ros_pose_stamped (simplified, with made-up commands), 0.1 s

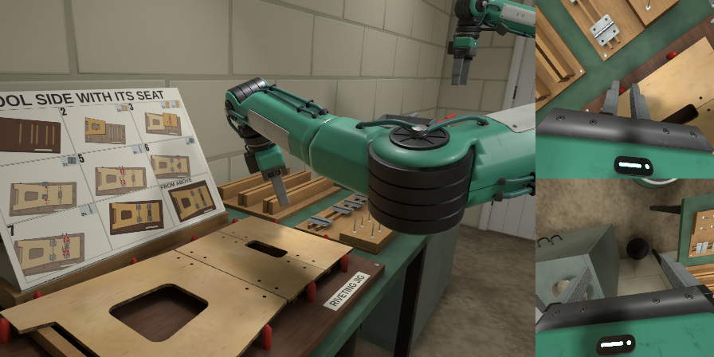R 458 -344 320, 0 0 -100, 0 100 0, 110. L 631 340 85, -15 -35 -93, -69 71 -15, 18. Base. Camera 218 972 338, 56 -78 -27, -81 -59 4
right_pose: {position: {x: 0.4582, y: -0.3437, z: 0.3198}, orientation: {x: 0.000, y: -1.000, z: 0.000, w: 0.001}}
right_gripper: {position: 0.1100}
left_pose: {position: {x: 0.6308, y: 0.3398, z: 0.0848}, orientation: {x: 0.358, y: -0.914, z: 0.135, w: 0.138}}
left_gripper: {position: 0.0177}
base: {forward: 0.0000, left: 0.0000, turn_left: 0.000}

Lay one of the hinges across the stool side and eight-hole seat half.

right_pose: {position: {x: 0.4582, y: -0.3438, z: 0.3198}, orientation: {x: 0.000, y: -1.000, z: 0.000, w: 0.001}}
left_pose: {position: {x: 0.6250, y: 0.3144, z: 0.0840}, orientation: {x: 0.289, y: -0.944, z: 0.112, w: 0.112}}
